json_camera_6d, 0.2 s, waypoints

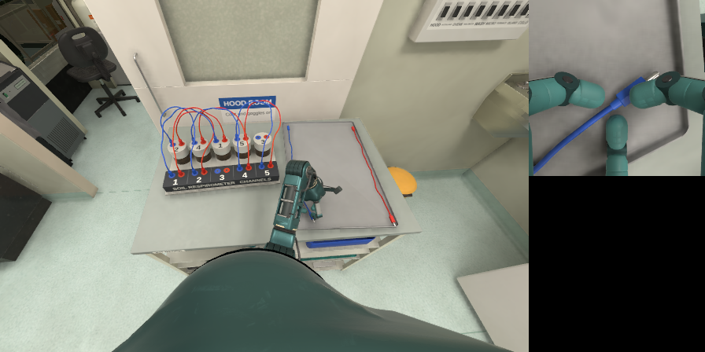R 178 144 761, 11 83 54, -69 46 -56, 24, tips 0 -20 136, 18 10 136, -18 10 136. Base. Head -8 54. Camera 1570, 0 -58 -81
{"arm": {"position": [0.178, 0.144, 0.761], "rotation": [0.716, 0.311, -0.625, -0.689, 0.461, -0.560], "gripper": 0.024, "thumb": [0.000, -0.020, 0.136], "index": [0.018, 0.010, 0.136], "middle": [-0.018, 0.010, 0.136]}, "base": [0.000, 0.000, 0.000], "head": [-0.144, 0.950]}

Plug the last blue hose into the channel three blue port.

{"arm": {"position": [0.177, 0.150, 0.769], "rotation": [0.713, 0.315, -0.626, -0.693, 0.456, -0.559], "gripper": 0.013, "thumb": [0.000, -0.012, 0.136], "index": [0.015, 0.009, 0.137], "middle": [-0.011, 0.007, 0.136]}, "base": [0.000, 0.000, 0.001], "head": [-0.139, 0.950]}
